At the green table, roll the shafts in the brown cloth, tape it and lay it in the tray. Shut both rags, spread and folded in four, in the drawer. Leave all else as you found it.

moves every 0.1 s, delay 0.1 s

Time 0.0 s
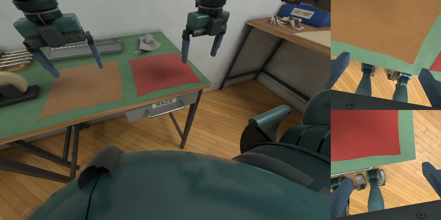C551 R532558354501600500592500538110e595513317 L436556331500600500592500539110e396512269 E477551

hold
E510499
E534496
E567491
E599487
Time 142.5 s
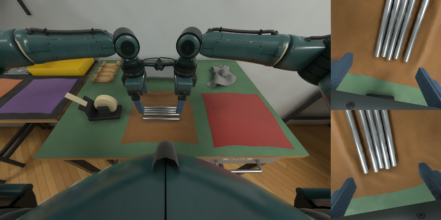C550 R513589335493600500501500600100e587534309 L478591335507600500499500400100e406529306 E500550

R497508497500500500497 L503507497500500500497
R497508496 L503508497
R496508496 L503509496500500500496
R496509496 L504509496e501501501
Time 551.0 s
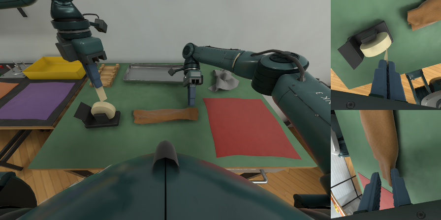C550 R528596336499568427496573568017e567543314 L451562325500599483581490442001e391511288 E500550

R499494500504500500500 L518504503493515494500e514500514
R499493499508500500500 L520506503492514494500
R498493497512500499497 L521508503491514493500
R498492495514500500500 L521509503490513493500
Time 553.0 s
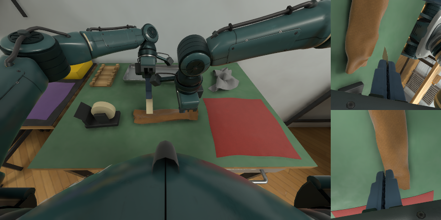C550 R514586320501597524490476597000e585511303 L486583329500569427514428432001e435536315 E500550

R488500490516499500500 L508511501496502499500
R491500492511499500500 L506509501496502499500e514506500
R494500495507499500500 L504506500e510500501
R497500498 L502502500
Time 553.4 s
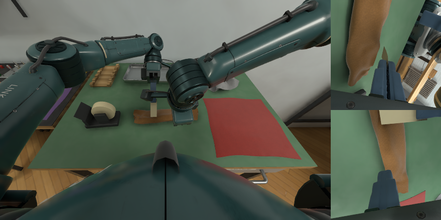C550 R510586316500591541489459591000e578508304 L489587330499565424511424436001e441538316 E500550

R499500500501500500500
hold
R500500500
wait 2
R498500500 L500501500
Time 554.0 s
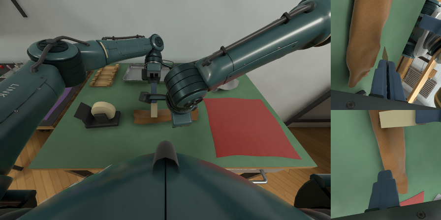C550 R509586316500591542489459590000e577508304 L489587330499565424511424435001e441538316 E500550

R496501500501500500500 L500502499499500500500
R493502500502500500500 L500503497
R490502500502500500500 L500504496500500500500
R488502500502500500500 L500505495
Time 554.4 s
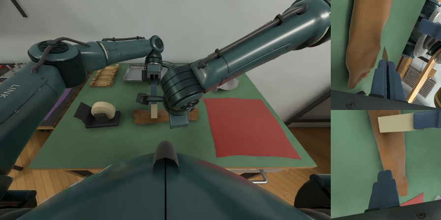C550 R507587316501590544489457589000e574508306 L489588329499565424511424436001e440539316 E500550

R487502500503500500500 L500505495
R487502500503500500500 L501505495
R487502500503500500500 L500505496
R487502500503500500500 L500505496
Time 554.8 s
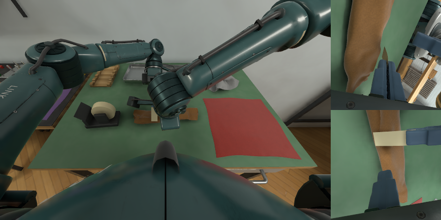C550 R501588316501588547489453588000e566508307 L489590326499565424511424436001e438540316 E500550

R487502500503500500500 L500505496501500500500
R488503500503500500500 L500505497
R489505502 L500504499
R489506503502500500500 L500504500
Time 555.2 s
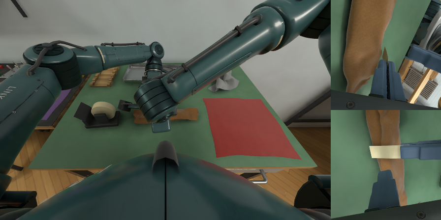C550 R496589317501586551489450586000e560509308 L489592325499565424512425435001e437540315 E500550

R489506503503499500500 L500504501
R489506503 L500503501
R490505503502500501500 L500503501
R493504502
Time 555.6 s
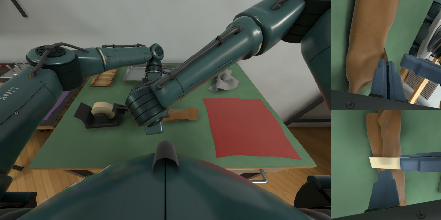C550 R491592318501584554488447584000e554511309 L489594326499565424511425435001e438541315 E500550

R496503501501500500500 L500501501
R498501501
hold
hold
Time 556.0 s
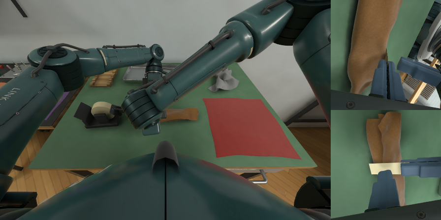C550 R490592319501584554488446583000e553512309 L489594326499565424511425435001e438542315 E500550

R500500500 L500500499
L500501499
hold
L500501499
L500501499
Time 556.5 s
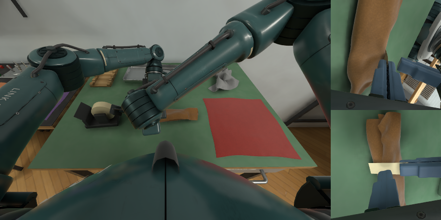C550 R490592319501584554488446583000e553512309 L489595326499565424511425435001e438542315 E500550

L500501499
L500501499
hold
hold
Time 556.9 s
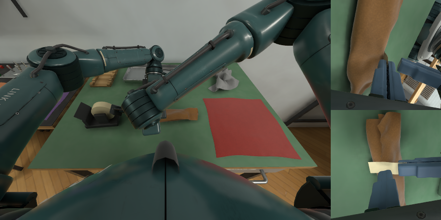C550 R490592319501584554488446583000e553512309 L489595325499565424511425435001e438542315 E500550

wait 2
R500501500
R500502501
R500503502 L500501500
R499505502
R499506502 L500502501
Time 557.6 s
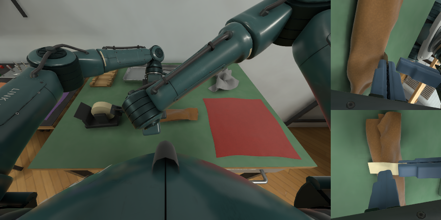C550 R490593319501584554488446583000e552513309 L489595325499565424511425435001e437542315 E500550

R500506502e497499499
R500506502e498500500 L501501501
R500505502 L501501500
R500503502 L500501500
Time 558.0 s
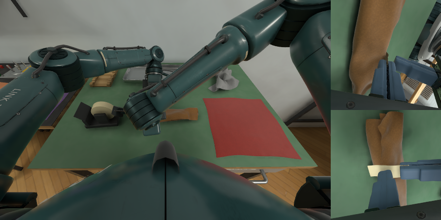C550 R490596320501584554488446583000e551513310 L489596326499565424511425435001e438542316 E500550

R500502501
hold
R500501500
hold
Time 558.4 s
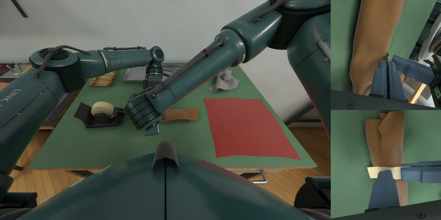C550 R490597320501584554488446583000e551514310 L489596326499565424511425435001e438543315 E500550

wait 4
R500501500
hold
R500502500
R500502500
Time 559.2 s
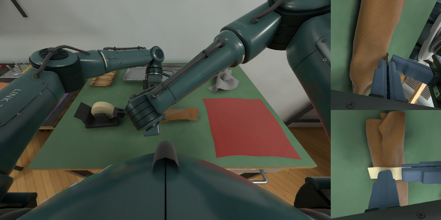C550 R490597320501584554488446583000e551514310 L489596326499565424511425435001e438543315 E500550

R500502500
R500502500
hold
R500502500
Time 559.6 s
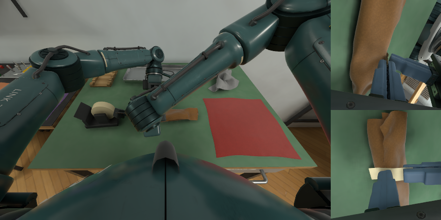C550 R490598320501584554488446583000e551515310 L489596326499565424511425435001e438543315 E500550

hold
R500502500
hold
R500502500500501500500
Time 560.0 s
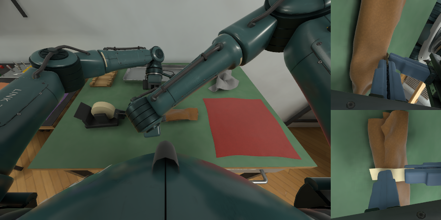C550 R490599320501584554488446583000e551515310 L489596326499565424511425435001e438543315 E500550

hold
R500502500
R500502500
R500502500
